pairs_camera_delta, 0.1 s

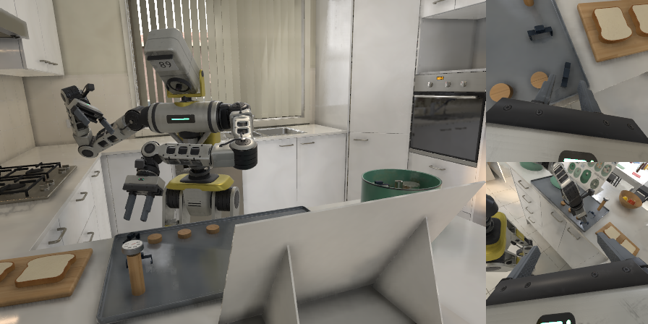R -527 -131 1170, 68 63 -37, -34 -17 -92, 110. L -313 158 932, -13 90 -42, -97 -2 25, 44. Base. Camera 430, -4 -97 -23

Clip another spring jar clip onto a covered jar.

L: position x=-3 y=+21 z=-11 rotation rx=-0.5 ry=+0.0 rz=+0.2 | base forward=+0 left=+0 turn_left=+0.0
